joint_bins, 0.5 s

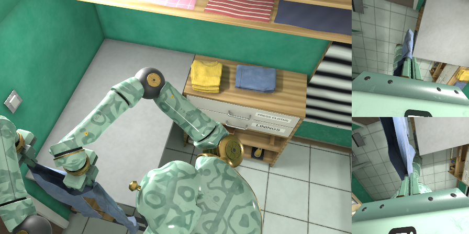R joints 125 6 -99 93 -87 101 36, 347 38 631, 1 1 -100, 26 -97 -1, 3. L joints 99 4 -69 45 139 -146 -67, 555 85 630, 0 0 -100, 25 -97 0, 2. Torso joints 595. Base. Camera -68 163 1501, 29 -45 -84, -86 -51 -2

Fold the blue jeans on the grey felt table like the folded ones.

130 128 129 130 128 128 130 0 130 132 124 135 133 129 131 5 91 128 128 128
